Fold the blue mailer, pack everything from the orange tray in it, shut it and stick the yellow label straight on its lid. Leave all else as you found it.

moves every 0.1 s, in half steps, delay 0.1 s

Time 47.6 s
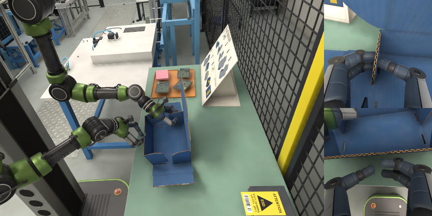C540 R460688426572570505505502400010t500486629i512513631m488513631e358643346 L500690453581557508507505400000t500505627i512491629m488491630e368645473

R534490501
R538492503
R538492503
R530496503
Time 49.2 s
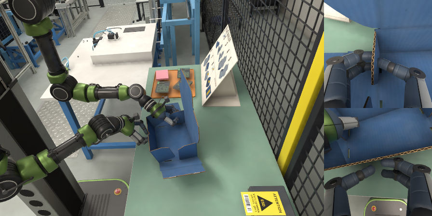C540 R465687426572570506506502400010t500486629i512514633m488513631e360644350 L501690453579561508507504400000t500505627i512489629m488492630e369645473

L492512497499502539500
Ri500499499 L492512497499502539500
Ri500499498 L492512497500502540500i500515493m500516488
L492512497499502539500
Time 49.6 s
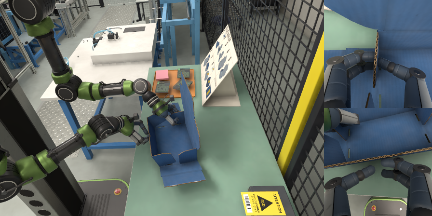C540 R465687426572570506506502400010t500486629i512514633m488513631e360644350 L500690453566575507506505400000t500505627i512490628m488492631e376646473

Ri500499498 L493512500497500530500
L493510500499500519500
hold
R497500500
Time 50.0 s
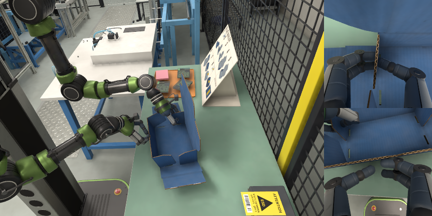C540 R465687426572570506506502400010t500486629i512513631m488513631e360644350 L500691453555583507505505400000t500505627i512491628m488492631e382645472

hold
hold
Li500513494m500517487
hold
hold
R498500499
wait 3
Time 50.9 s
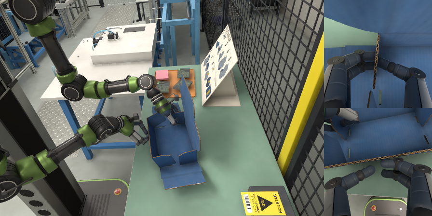C540 R465687426572570506506502400010t500486629i512513630m488513631e360644350 L500691453554584507505505400000t500505627i512491628m488492631e382645472

R504500498500490500500
R511502498500482500500 Li500513495m500518486
R516500499500482500500i500501500
R519498501i500501501
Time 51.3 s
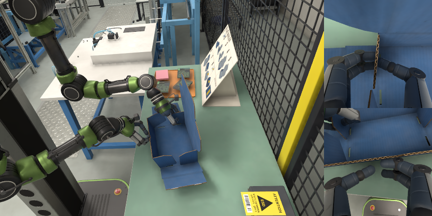C540 R466687426571570509511502401009t500486629i512513630m488513631e360644350 L500691453554584507505505400000t500505627i512491629m488492631e383645472

R519496504
R520496503
R520498503
R519498504
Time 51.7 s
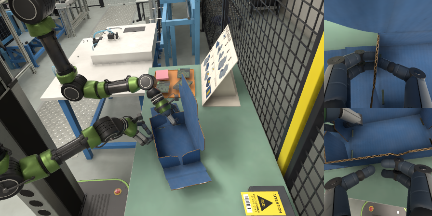C540 R469687426571570512514502401010t500486629i512514630m488513631e361644353 L500691453554584507505505400000t500505627i512491629m488492631e382645472

hold
Ri500499501
R504500501
hold
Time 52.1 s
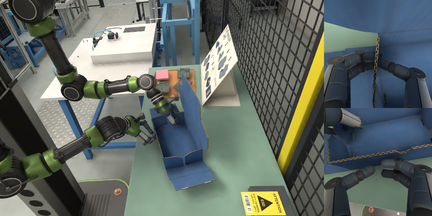C540 R471687426571570512514502401010t500486629i512514631m488513631e362644354 L500691453554584507505505400000t500505627i512491629m488492631e382645472

hold
Ri500499500 Lt500487491i500512495m500518485
L494510498
L494510498502498491500
Ri500499500 L495510496502496477500
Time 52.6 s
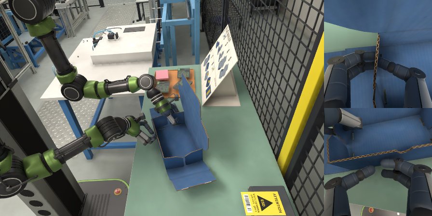C540 R471687426571570512514502401010t500486629i512513631m488513631e363644354 L500691453554584507505505400000t500505627i512491629m488492631e383645472

L495510496503494465500
L495510496504494461500
L495510496505496466500
L495510496503498472500
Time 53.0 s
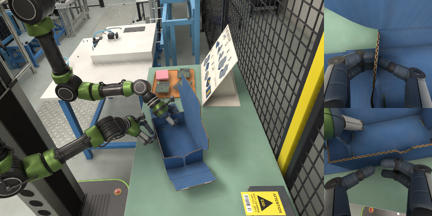C540 R471687426571570512514502401010t500486629i512513631m488513631e363644354 L500691453568572511509506401000t500505627i512491630m488491630e376646473

L495510496501498478500
L496510499500500480500
L496510499500500483500
Ri500499500 L496510499501500481500i500513492
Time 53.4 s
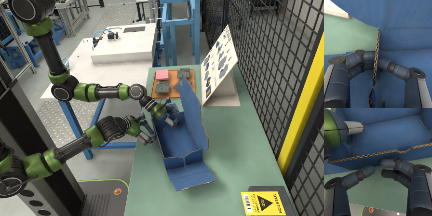C540 R471687426571570512514502401010t500486629i512513631m488513631e363644354 L500690452576564512511505401000t500505627i512491631m488491630e371645473

hold
hold
Lt500485488i500513490m500515492
hold
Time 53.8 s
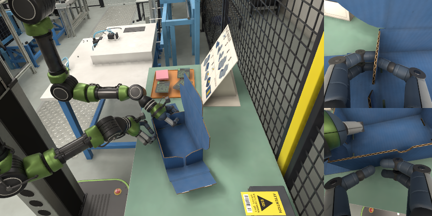C540 R471687426571570512514502401009t500486629i512512630m488513631e363644354 L501690453578562512511505401000t500505628i512491631m488491629e370645473

Ri500501500
hold
R495496494t500496500i500505500m500504500
R478488462500498503500t500490500i500510500m500510500
R461480422501494506500
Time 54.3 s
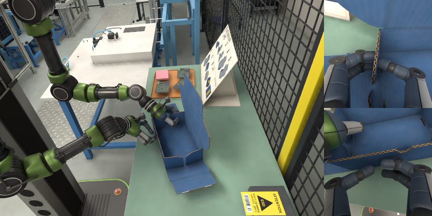C540 R471687426571570512514502401011t500485629i512514631m488514631e363644354 L501690453578562512511505401000t500505627i512491631m488491629e370645473

R461474387501488513500
R474470367500484517500
R493468358500482520500
R508468354502482521500
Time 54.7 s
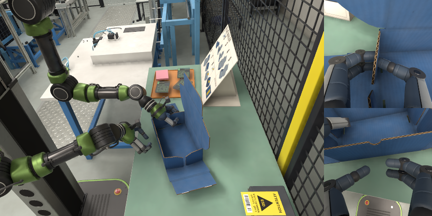C540 R466684412566573515519503402029t500476630i512522631m488522631e353643353 L501690453578562512511505401000t500505627i512491631m488491630e370645473

R522472355503486520500
R535476355504488518500
R544482353505492516500
R551486354504492515500
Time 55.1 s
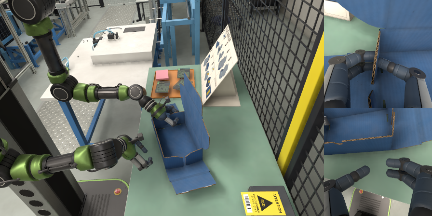C540 R468679389556580522527508404029t500476629i512523631m488523631e356644363 L501690453578562512511505401000t500505627i512491631m488491630e370645473

R555492354506494512500
R560500358507492508500
R563510360510492503500
R568518364511492498500
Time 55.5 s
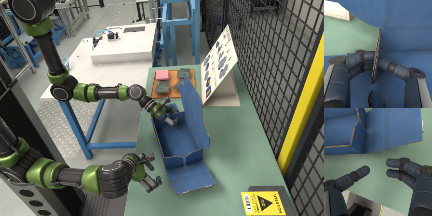C540 R476678367550582528531513406029t500476629i512523631m488523631e373646363 L501690453578562512511505401000t500505627i512491631m488491630e370645473

R576524370514492495500
R582528382516490495500
R592530416520488497500
R599528456520486503500
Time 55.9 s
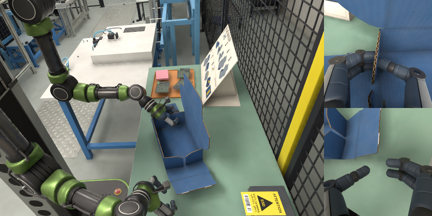C540 R488682347550578537536520409029t500476629i512523631m488523631e391644353 L501690453578562512511505401000t500505627i512491631m488491630e370645473

R602526496521484505500
R599522521518484509500
R585518530516486509500
R567514530513490509500
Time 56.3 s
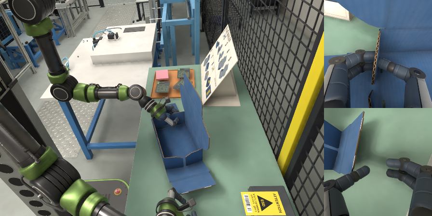C540 R502686342546574549542530415029t500476629i512523631m488523631e412635341 L501690453578562512511505401000t500505627i512491631m488491630e370645473

R555512526511492508500
R547510524510492507500
R533504517
hold
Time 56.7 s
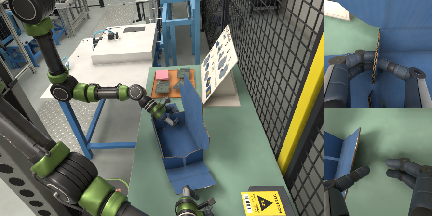C540 R514689347538572558546540421029t500476629i512523631m488523631e429624336 L501690453578562512511505401000t500505627i512491631m488491630e370645473

hold
R500498503
hold
hold
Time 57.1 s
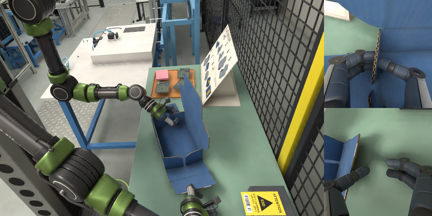C540 R516689348537572559547541422029t500476629i512523631m488523631e433620334 L501690453578562512511505401000t500505627i512491631m488491630e370645473

R490500527504498508500
R482498554505496516500
R477484575507494518500
R473474587505494516500t500496502
R474464593503496512500
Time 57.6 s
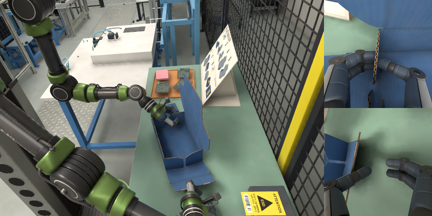C540 R515688353531572562546546424026t500480628i512523631m488523631e433621337 L500690452578562512511505401000t500505627i512491631m488491630e370645473

R476456589503496510500t500496502
R476454587
R479454586t500498501
R478460588
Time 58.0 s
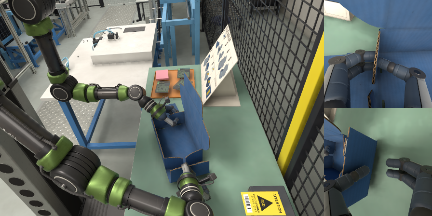C540 R511682366525573564544550426030t500475630i512523631m488523631e426628345 L500690453578561512511505401000t500505627i512491631m488491630e370645473

R478464591
R476470594
R475476591
R479484579
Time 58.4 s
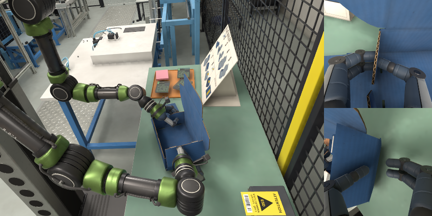C540 R508676380525573564544550426031t500475630i512523631m488523631e419634351 L500690453578561512511505401000t500505627i512491631m488491630e369645473

R483492564t500499500
R486504552t500501500
R489514542
R493514530
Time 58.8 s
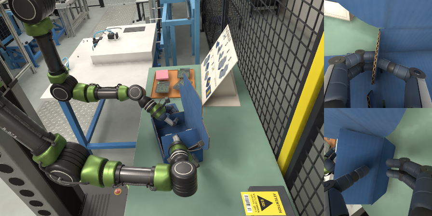C540 R506674390525573564544550426031t500475630i512523631m488523631e414636356 L500690453578561512511505401000t500505627i512491631m488491630e369645473

R494510518t500498501
hold
Rt500497501
hold
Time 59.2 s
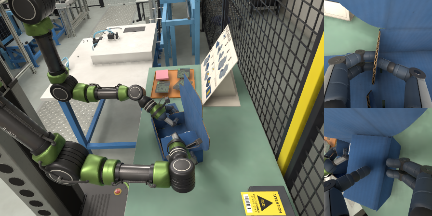C540 R505676395525572564544551426028t500477629i512523631m488523631e413637357 L500690453578561512511505401000t500505627i512491631m488491630e370645473

Rt500497501
R497502500497502500500
R488504496485506507500
R478508493472510511500
R467512491462514514500
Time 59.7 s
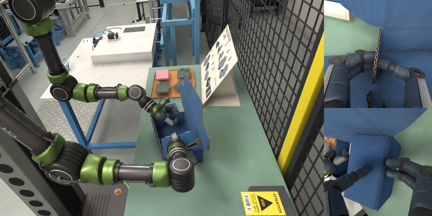C540 R504676395525573563543550425030t500475629i512523631m488523631e413637357 L500690453578561512511505401000t500505627i512491631m488491630e370645473

R464514488457516515500t500499501
R472522491455516514500t500500501
R484530495452516512500
R493538500451516509500t500501500
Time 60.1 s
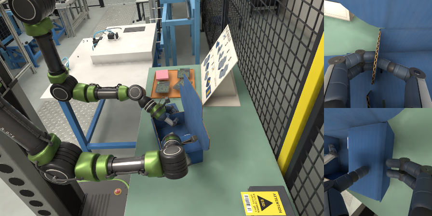C540 R500678393523587544534536413032t500474630i512523631m488523631e407640360 L500690453578561512511505401000t500505627i512491631m488491630e370645473

R498542503451514506500t500502500
R498546506452512504500
R500550507456510502500t500502500
R500556507464508501500
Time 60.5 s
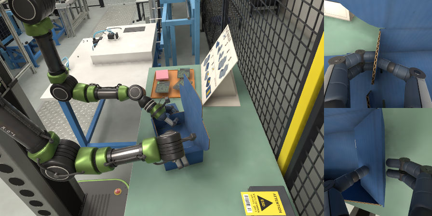C540 R499685393521596519525513404031t500475630i512523631m488523631e406640363 L500690453578561512511505401000t500505627i512491631m488491630e370645473

R499556504476506499500t500502500
R499542502
R500524500494502498500
hold
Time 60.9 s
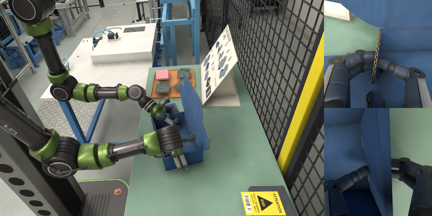C540 R499693393520598502522498402030t500476630i512523631m488523631e406640366 L500690453578561512511505401000t500505627i512491630m488491630e370645473

hold
hold
R500500497504498501500i500496500m500495500
R499500494509498502500i500495500
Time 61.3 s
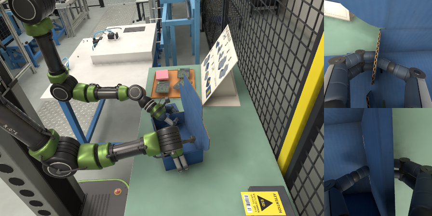C540 R499694393521598501521497402029t500476630i512523631m488523631e405640366 L500690453578561512511505401000t500505627i512491630m488491630e370645473

R502502491515496503500i500495500m500495500
R502502491516496505500t500505498i500498499m500498499
R503502490518496503500t500513493i500494497m500493496
R503502490518496503500t500519488i500489494m500489493
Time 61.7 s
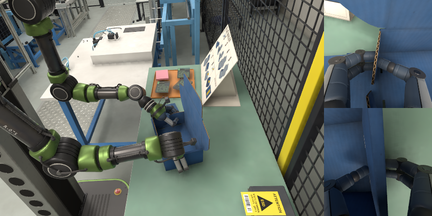C540 R499695393519598509523504403025t500476630i512518630m488518630e406640365 L500690453578561512511505401000t500505627i512491630m488491630e370645473

R502502487516498502500t500520487i500488494m500488494
R502502487515498503500t500520488i500489495m500488495
R500502490512498504500t500517490i500490496
R499500494506498502500t500510496i500491497m500490497
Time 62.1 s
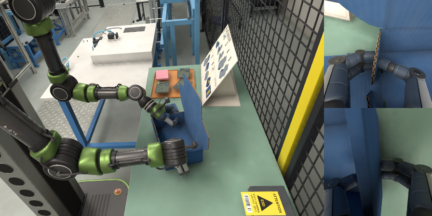C540 R499695391517597517524513404006t500488624i512511626m488511626e408640363 L500690453578561512511505401000t500505627i512491630m488491630e369645473

R500500497491502498500i500491497
R500500497479504495500t500512495i500490497
R500500500469506492500t500513493i500490495m500490495
R500500500466508492500t500513493i500489495m500489495
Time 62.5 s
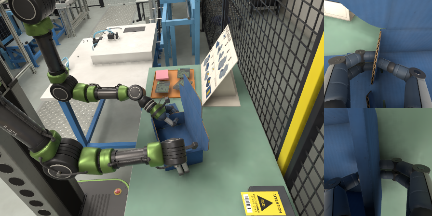C540 R499696391518598512524508403005t500488626i512510628m488510628e408640363 L500690453578561512511505401000t500505627i512491630m488491630e369645473

R500502500473506493500t500513493i500489494m500488494
hold
hold
R500502497t500512494i500488493m500488493
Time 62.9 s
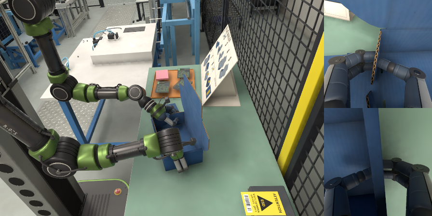C540 R500696391522598498521493402003t500489625i512510629m488510629e405640365 L500690453578561512511505401000t500505627i512491630m488491630e370645473

hold
hold
R500500497503500502500t500506497i500494496m500494496
R500498497508498503500t500500499i500499500m500499500
R501496498510498503500t500499500i500501500m500501500
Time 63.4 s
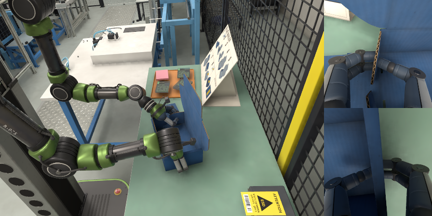C540 R499695391522598498521494402004t500489626i512510629m488510629e405640365 L500690453578561512511505401000t500505627i512491630m488491630e370645473

R501492498512498501500t500498500i500503500m500503500
R501480498t500497500i500504500m500504500
R500470500t500492501i500509500m500510500
R500472500t500490502i500509501m500509501
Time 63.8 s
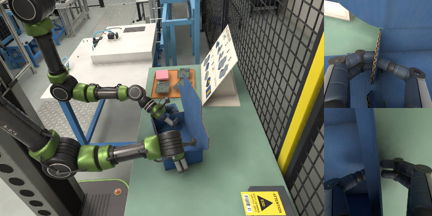C540 R500694390521598504522499402012t500484626i512513629m488513629e406640365 L500690453578561512511505401000t500505627i512491630m488491630e370645473

Rt500492502m500507501
Rt500497502
Ri500502501
Rt500501501
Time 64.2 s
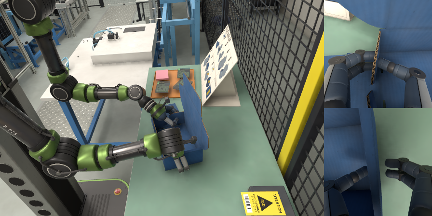C540 R500691390521598504522499402028t500476629i512521630m488521630e406640365 L500690453578561512511505401000t500505627i512491630m488491630e369645473

hold
R497494500t500499500i500502500m500502500
R497464500t500499500
R496432502500500503500i500501500
R492412511500500507500
R487412521498500513500
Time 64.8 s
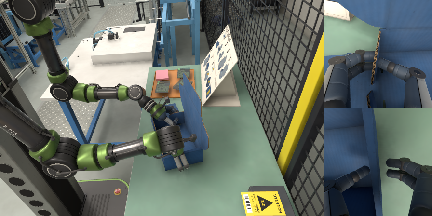C540 R500689391521598504522499402030t500476629i512523631m488523630e406640365 L500690453578561512511505401000t500505627i512491630m488491630e369645473

R479434535495500521500
R475462544493500527500
R479498535495500524500
R486526522
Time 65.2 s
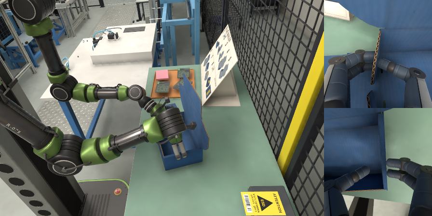C540 R497675395512599502522499402030t500476629i512523631m488523630e411638366 L500690453578561512511505401000t500505627i512491630m488491630e369645473

R494540508
R496542502 Li500513492m500516491
R497534500
Rm500501503
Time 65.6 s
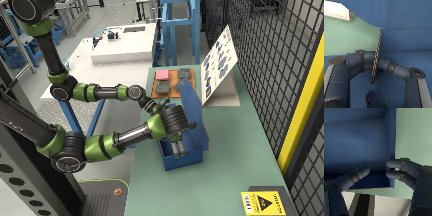C540 R495678398505600501522500402029t500476629i512522629m488522629e412637368 L500690453578561512511505401000t500505627i512491630m488491630e370645473

hold
R497522500i500502504m500502506
R500500493504500498500m500503506
R505480484506500492500i500503505m500503507
